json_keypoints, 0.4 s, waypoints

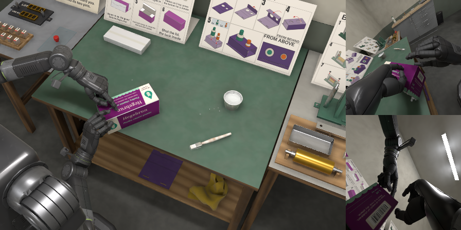R 402 -1 903, 98 -17 -5, 9 25 96, 23, tips 19 22 124, 15 76 125, 6 44 74, -10 40 66, -21 39 59. L 442 79 889, -3 -13 -99, -40 91 -11, 0, tips 33 -78 94, 30 -112 121, 5 -40 64, -10 -38 58, -22 -37 55. Base. Camera -91 -622 1976, 48 34 -81, 59 -81 1
{"right": {"points": [283.6, 19.0, 909.4, 399.7, -6.6, 882.8, 403.7, 4.2, 924.2], "thumb": [18.6, 22.1, 123.7], "index": [15.2, 76.5, 125.4], "middle": [6.2, 43.7, 73.8], "ring": [-10.1, 40.1, 66.2], "little": [-21.2, 39.4, 59.5]}, "left": {"points": [445.6, 94.4, 1007.5, 437.9, 87.7, 887.5, 445.9, 69.5, 889.6], "thumb": [33.0, -77.8, 94.3], "index": [30.2, -111.8, 120.8], "middle": [5.4, -40.2, 64.2], "ring": [-10.2, -38.1, 58.4], "little": [-22.3, -37.4, 55.0]}, "base": [0.0, 0.0, 0.000]}

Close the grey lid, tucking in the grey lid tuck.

{"right": {"points": [280.3, 11.2, 909.4, 396.3, -15.1, 880.6, 400.6, -3.3, 926.6], "thumb": [14.8, 16.8, 124.1], "index": [15.1, 76.2, 125.4], "middle": [6.2, 43.7, 73.9], "ring": [-10.5, 39.9, 65.6], "little": [-20.9, 39.5, 59.5]}, "left": {"points": [444.8, 91.2, 1002.1, 435.9, 87.6, 882.1, 443.7, 69.3, 883.7], "thumb": [33.1, -77.7, 94.3], "index": [30.2, -105.9, 122.8], "middle": [5.4, -39.5, 64.2], "ring": [-10.2, -38.1, 58.3], "little": [-21.8, -37.5, 55.6]}, "base": [0.0, 0.1, 0.000]}
